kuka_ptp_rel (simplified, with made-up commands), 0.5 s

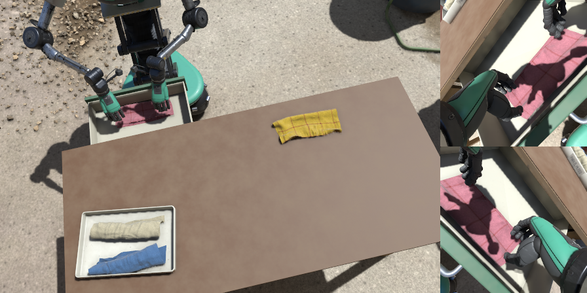R joints 44 46 -58 103 40 -66 35, 491 -156 731, -20 -5 -98, 94 26 -20, 44, tips 15 17 125, 21 76 126, 4 76 125, -12 77 122, -28 79 109. L joints 32 17 -41 97 17 -81 26, 490 45 730, -20 6 -98, -94 28 21, 44, tips 15 -17 124, 21 -76 125, 4 -76 125, -12 -77 122, -28 -79 109. Torso joints 229. Base. Camera 1448 234 2154, -42 2 -91, 20 98 -7

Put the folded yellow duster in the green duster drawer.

R: PTP_REL {A1 1.04, A2 3.30, A3 3.04, A4 6.53, A5 0.29, A6 -1.57, A7 1.52}
R: GRIP(44.1)
L: PTP_REL {A1 0.96, A2 1.29, A3 1.79, A4 6.80, A5 -0.13, A6 -2.90, A7 0.57}
